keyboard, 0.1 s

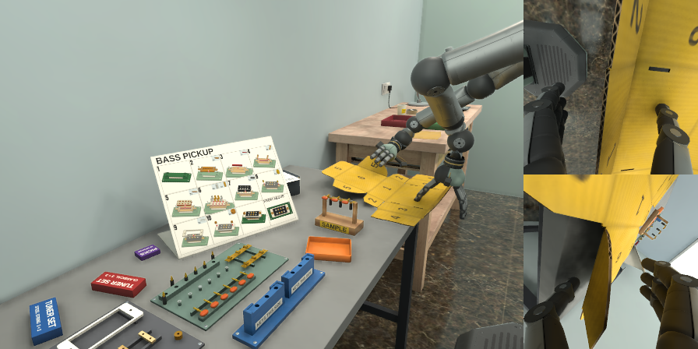R 444 456 1467, -74 36 -58, 18 -71 -68, 90, tips 0 -56 145, 23 52 146, 0 52 147, -23 52 147. L 599 512 1171, -12 99 9, -81 -15 56, 126, tips 0 77 144, 23 -74 147, 0 -74 147, -23 -74 147. Base. Camera 516, -1 31 95, 100 4 0

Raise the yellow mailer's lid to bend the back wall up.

R> a2 r7 s4 q1 x4 thumb 0 -3 0 index 0 2 0 middle 0 2 0 ring 0 2 0 L> x8 thumb 0 1 0
